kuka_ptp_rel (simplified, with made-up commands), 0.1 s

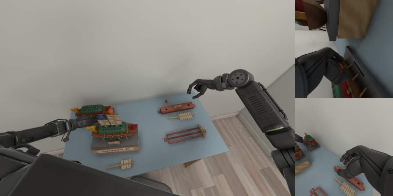R joints 47 34 -42 85 84 -69 0, 551 -99 326, -32 38 -87, 77 64 0, 22, tips 13 22 104, 20 57 106, 5 57 105, -8 33 56, -18 33 50. L joints -3 68 -47 73 13 25 -14, 388 468 74, 62 24 -75, -35 94 1, 0, tips 15 -28 90, 16 -45 92, 6 -37 55, -8 -34 50, -18 -33 45. Torso joints 926. Base. Head 15 52. Camera 126 20 789, 59 15 -79, 25 -97 0

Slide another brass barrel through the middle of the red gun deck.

R: GRIP(21.9)
L: PTP_REL {A1 0.09, A2 -0.03, A3 -0.05, A4 -0.01, A5 -0.06, A6 -0.03, A7 0.06}
L: SET_middle({middle_x 0.0, middle_y -1.0, middle_z -0.5})
